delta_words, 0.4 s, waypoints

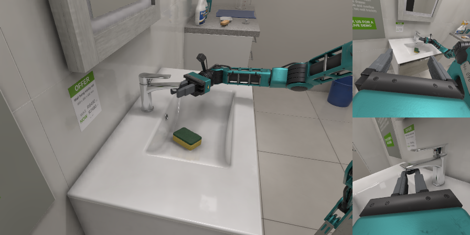R 1 376 697, -76 0 -66, -66 0 76, 22. L 419 84 115, -71 26 66, 68 -1 74, 94. Camera 1275, 0 57 82, 100 0 0

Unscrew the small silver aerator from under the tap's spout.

R right 1 near 3 cw 12 close 22 L right 0
